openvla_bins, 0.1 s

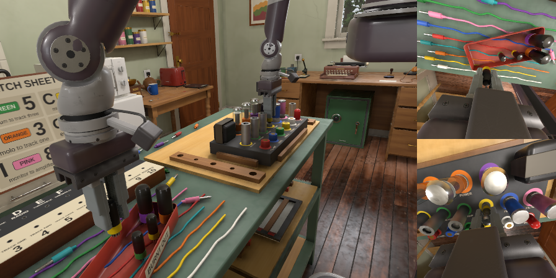R 220 -92 944, 7 93 36, 57 -33 75, 20. L -141 109 381, 6 93 36, 57 -33 76, 20. Base. Camera 372, -6 -93 -36

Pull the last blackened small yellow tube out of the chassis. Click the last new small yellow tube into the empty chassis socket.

128 131 129 128 128 128 0 128 128 128 128 128 128 1 128 128 128
